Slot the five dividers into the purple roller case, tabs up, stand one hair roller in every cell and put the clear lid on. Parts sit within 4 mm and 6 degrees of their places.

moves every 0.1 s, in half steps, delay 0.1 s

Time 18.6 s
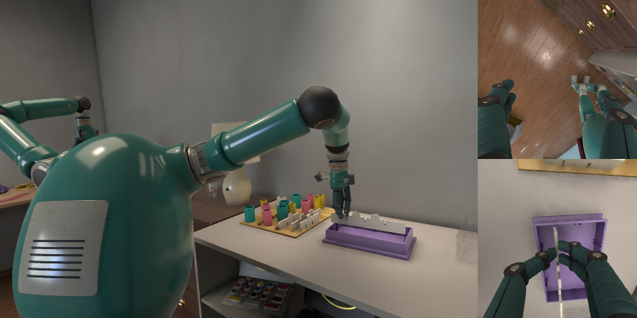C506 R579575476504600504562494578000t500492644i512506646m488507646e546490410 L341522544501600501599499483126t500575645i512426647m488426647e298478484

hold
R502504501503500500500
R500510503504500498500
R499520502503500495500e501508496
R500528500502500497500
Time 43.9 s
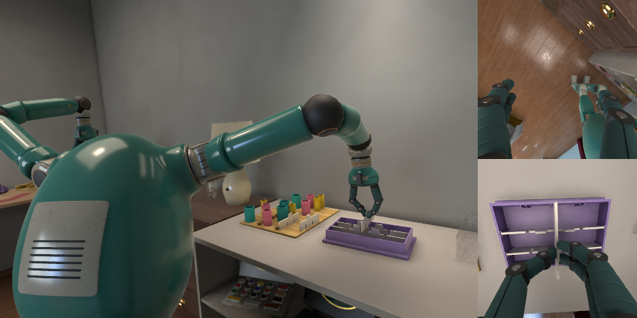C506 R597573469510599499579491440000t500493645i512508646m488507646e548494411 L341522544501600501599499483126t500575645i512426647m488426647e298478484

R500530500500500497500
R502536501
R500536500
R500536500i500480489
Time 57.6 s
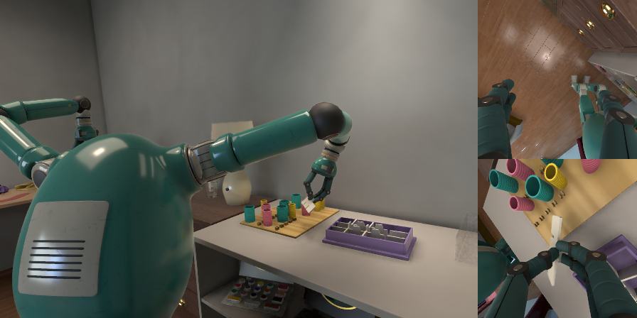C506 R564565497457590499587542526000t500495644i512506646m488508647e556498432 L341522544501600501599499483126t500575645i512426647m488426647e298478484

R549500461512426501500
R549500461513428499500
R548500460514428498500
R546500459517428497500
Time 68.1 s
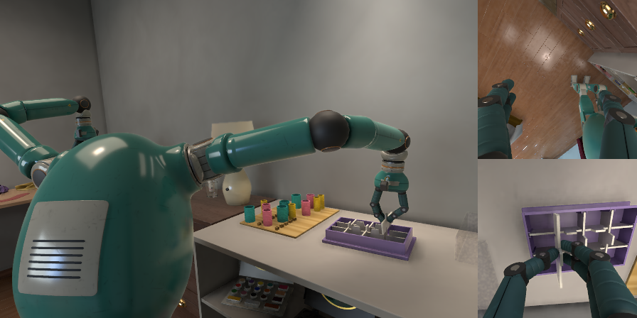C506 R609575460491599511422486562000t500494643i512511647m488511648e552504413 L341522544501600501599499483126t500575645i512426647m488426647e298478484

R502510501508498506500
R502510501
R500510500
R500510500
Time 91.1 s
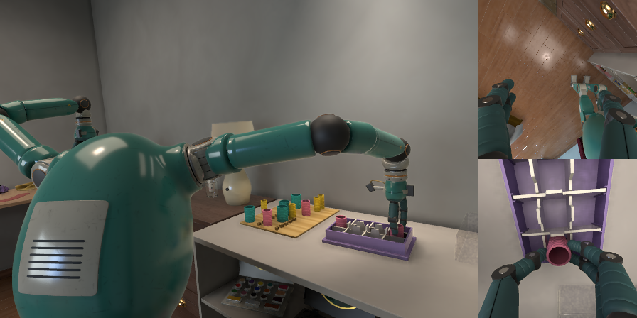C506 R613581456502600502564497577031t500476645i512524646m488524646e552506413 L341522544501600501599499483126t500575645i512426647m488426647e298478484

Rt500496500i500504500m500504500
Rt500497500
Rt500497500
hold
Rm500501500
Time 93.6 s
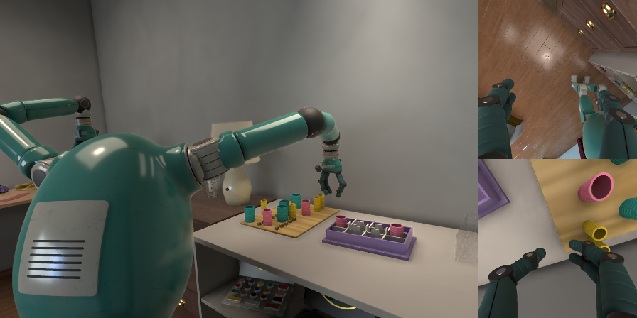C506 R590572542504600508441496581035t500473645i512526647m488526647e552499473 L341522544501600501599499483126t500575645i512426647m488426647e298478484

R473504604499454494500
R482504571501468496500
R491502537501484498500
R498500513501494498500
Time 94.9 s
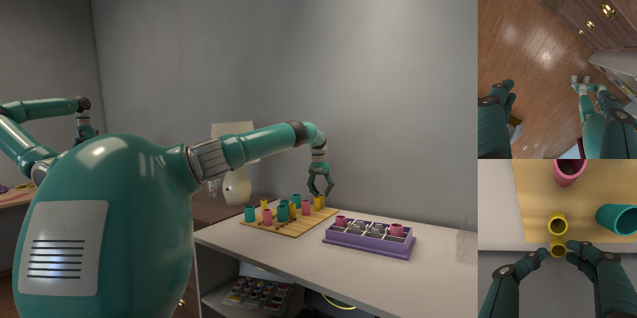C506 R585580558505599509423498564024t500478646i512520647m488519647e546508489 L341522544501600501599499483126t500575645i512426647m488426647e298478484

R500510500t500506500i500495500m500494500
Rt500504499i500497499m500497499
Rt500510496i500493497m500493497
Rt500516493i500489496m500488495
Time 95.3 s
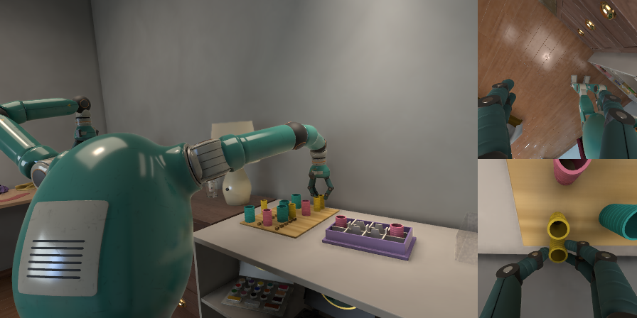C506 R585581558505599509423498563021t500480646i512519647m488517647e546509489 L341522544501600501599499483126t500575645i512426647m488426647e298478484

Rt500517493i500488496m500487495
Rt500516493i500488496
R500498500
R500486500e497486505
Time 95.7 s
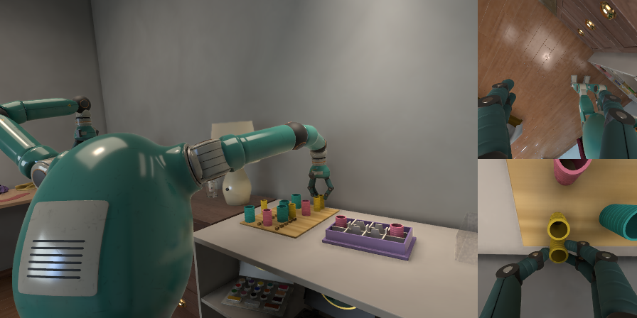C506 R585581558505599509423498563019t500482645i512518646m488517647e546509489 L341522544501600501599499483126t500575645i512426647m488426647e298478484

R502466501e494476498
R499436502
R500416497
R503422485
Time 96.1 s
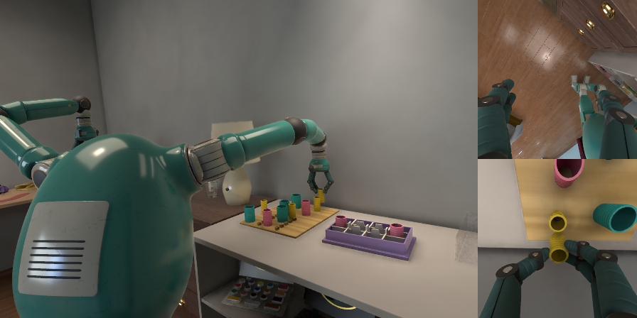C506 R585569558505599509423498563019t500482645i512518646m488517647e546503488 L341522544501600501599499483126t500575645i512426647m488426647e298478484

R507444466
R515470434
R519490403
R523500381
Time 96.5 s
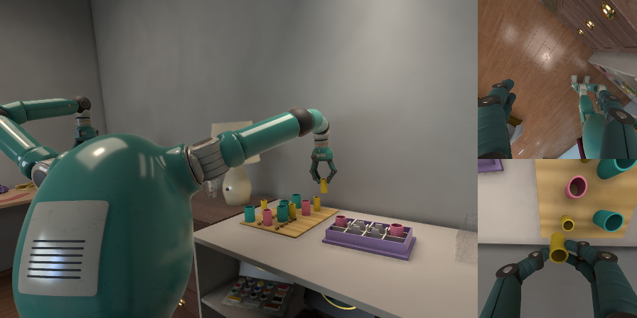C506 R588561545506599509423498563019t500482645i512518646m488517647e552497473 L341522544501600501599499483126t500575645i512426647m488426647e298478484

R523500374
R523500374
R524500375
R524502375
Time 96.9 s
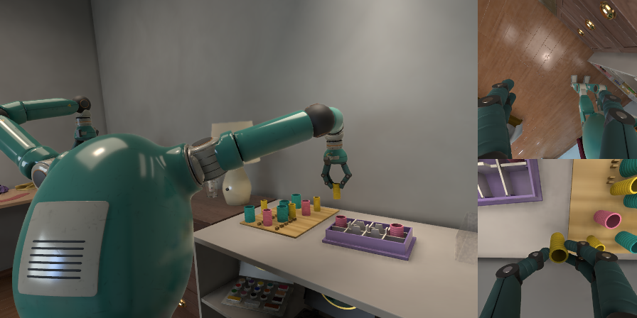C506 R594561518506599510423498563019t500482645i512518646m488517647e557498445 L341522544501600501599499483126t500575645i512426647m488426647e298478484

R523500374e498530391
R524500372e492538397
R523502374
R524502372
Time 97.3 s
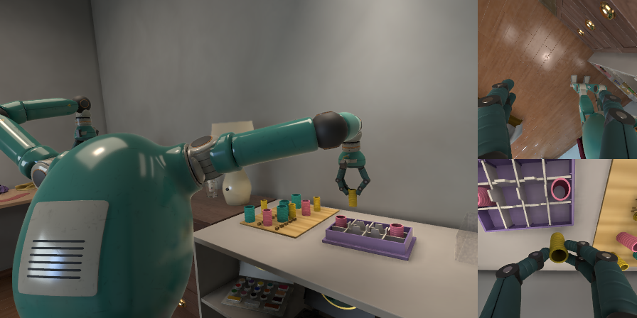C506 R600562488505599510423498563019t500482645i512518646m488517647e555506422 L341522544501600501599499483126t500575645i512426647m488426647e298478484

R524500372
R524498375e468524424
R523500377499502502500e468524434
R522500386e470518445
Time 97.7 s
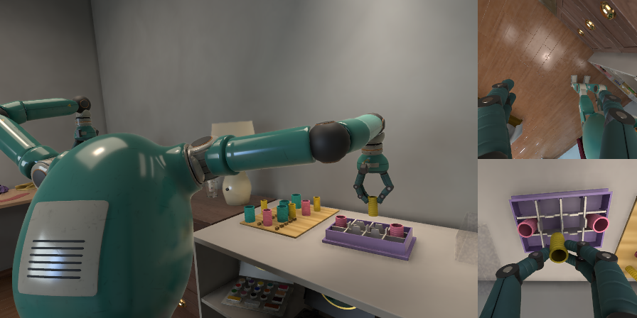C506 R604562464505599510423498564019t500482645i512518646m488517647e549511405 L341522544501600501599499483126t500575645i512426647m488426647e298478484

R519502401
R513508433
R507518466
R504528488e495498494
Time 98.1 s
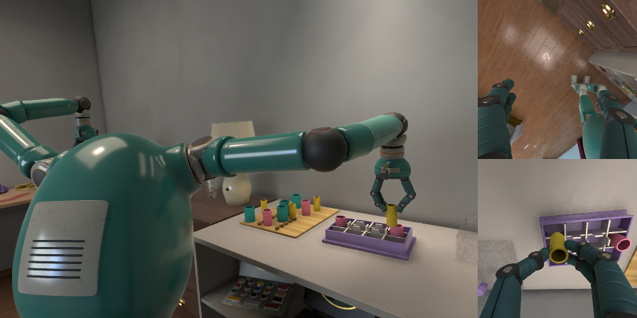C506 R607564448505599510423498564019t500482645i512518646m488517647e545513398 L341522544501600501599499483126t500575645i512426647m488426647e298478484

R502534497e495490497
R500526500e497488498
R500514500e497490498
R500506500e497492498
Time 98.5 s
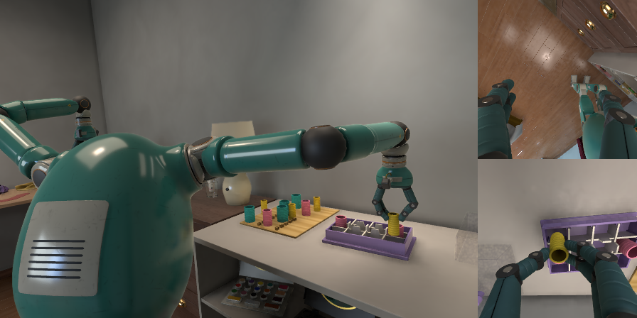C506 R608569448505599509423498564019t500482645i512518646m488517647e544511398 L341522544501600501599499483126t500575645i512426647m488426647e298478484

Re499494502
hold
hold
hold
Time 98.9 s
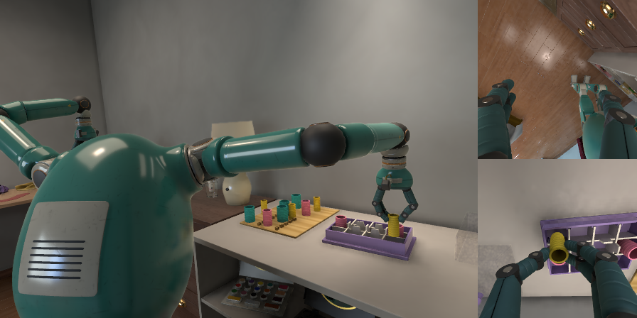C506 R607569448505599509423498564019t500482645i512518646m488517647e544510398 L341522544501600501599499483126t500575645i512426647m488426647e298478484

hold
R500504500500498500500
R502510501502498501500e499490502
R502524501e502486504
R503536500502498501500e503486507
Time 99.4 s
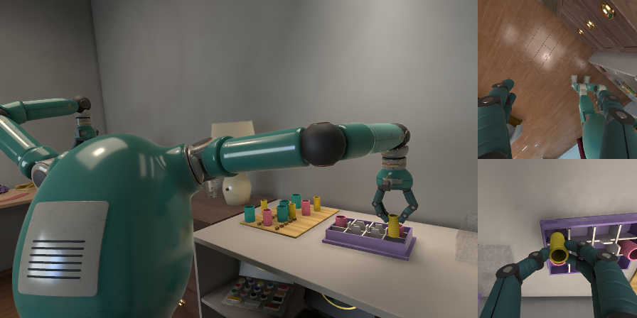C506 R608571448504599510423497563019t500482645i512518646m488517647e544508398 L341522544501600501599499483126t500575645i512426647m488426647e298478484

R503542500e503486507
R501540498e503484510
R500526500e503486507
R500516500e501492506
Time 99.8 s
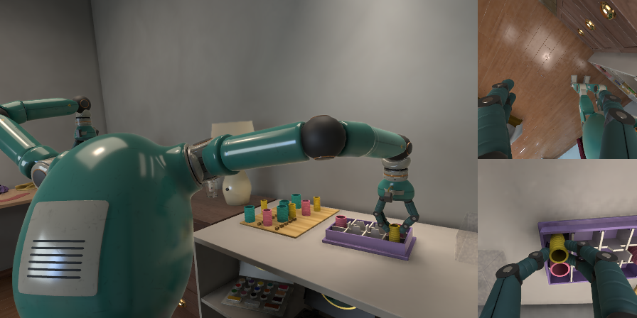C506 R608579448504599510422496563019t500482645i512518646m488517647e545505400 L341522544501600501599499483126t500575645i512426647m488426647e298478484

R500506500e500494503
hold
hold
Rt500507497i500494498m500493497
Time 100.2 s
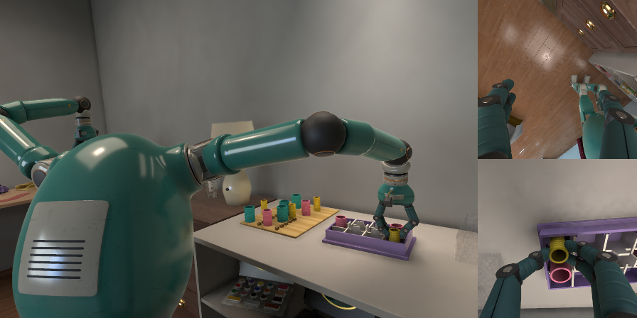C506 R608580448504599511422496563019t500482645i512518646m488517647e545505401 L341522544501600501599499483126t500575645i512426647m488426647e298478484

Rt500499500i500499500m500499500
Rt500499500i500502500m500502500
Rt500498500i500503500m500503500
Rt500497500i500504500m500504500
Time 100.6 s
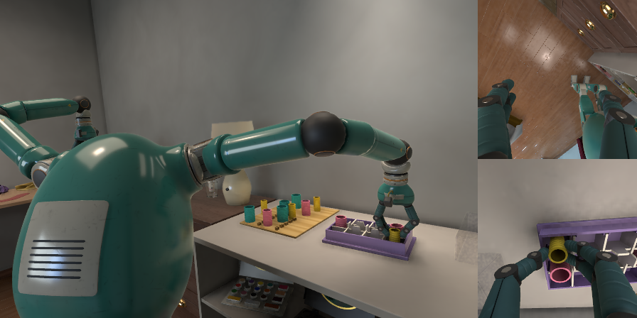C506 R608580448504599511422496563023t500479646i512520647m488518647e545505401 L341522544501600501599499483126t500575645i512426647m488426647e298478484

Rt500496500i500505500m500506500
Ri500503500
Rm500503500
hold
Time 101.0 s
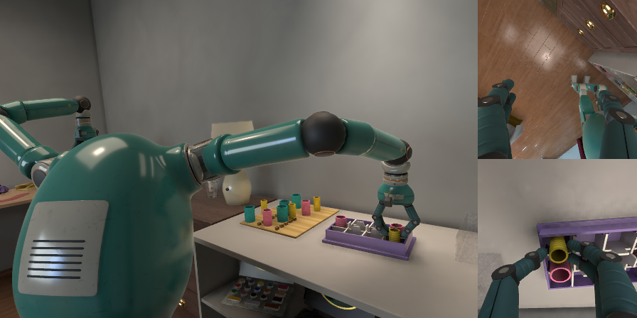C506 R608580448504599511422496563032t500475646i512524647m488524647e545505401 L341522544501600501599499483126t500575645i512426647m488426647e298478484

hold
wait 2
R500490500e498482503
R500472500e495474504
R499462502t500498500i500502500m500501500
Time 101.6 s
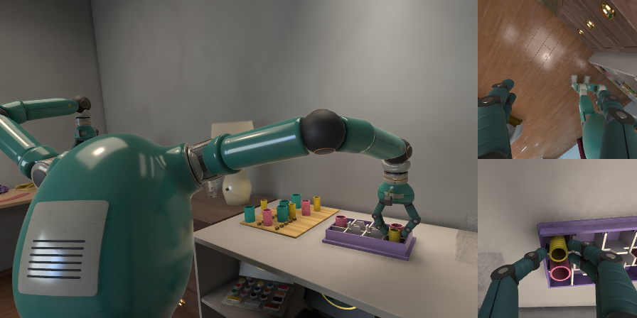C506 R608578448504599511422496563032t500475646i512524647m488524647e545502401 L341522544501600501599499483126t500575645i512426647m488426647e298478484

R499460502
R496470517
R490488542
R481498575497500500500
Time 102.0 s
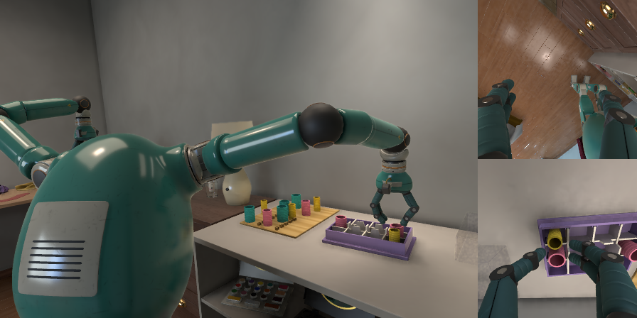C506 R607572452504599511422496563035t500473646i512526647m488525647e545500402 L341522544501600501599499483126t500575645i512426647m488426647e298478484

R473500604
R468500622496500502500
R464500627
R463502628498502503500
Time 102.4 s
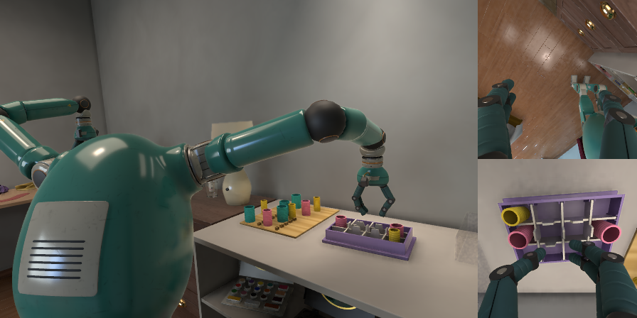C506 R599572480502600508422497563035t500473646i512526647m488525647e551498415 L341522544501600501599499483126t500575645i512426647m488426647e298478484

R466500628
R466500628497500500500
R464500627496500502500
R466502628
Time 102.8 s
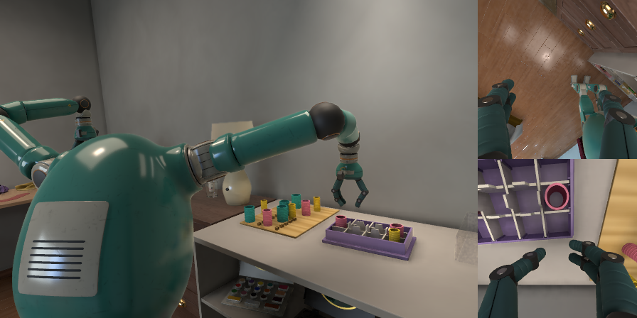C506 R592572504501600505423497563035t500473646i512526647m488525647e557499435 L341522544501600501599499483126t500575645i512426647m488426647e298478484

R466500628499500502500
R464502627498500503500e497510615
R464502627e487506623
R467502623497500500500e477512623
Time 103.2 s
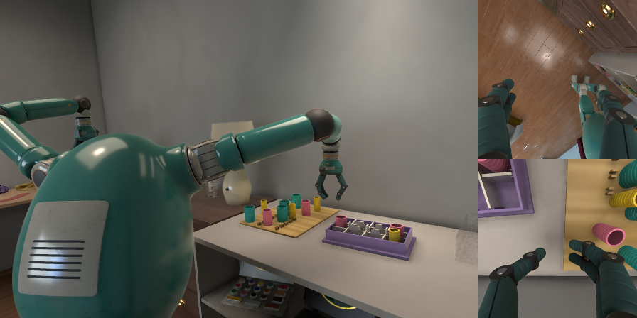C506 R584572531499600504423497564035t500473646i512526647m488525647e556501461 L341522544501600501599499483126t500575645i512426647m488426647e298478484

R469508613
R475510588499500502500
R485506553
R495502524
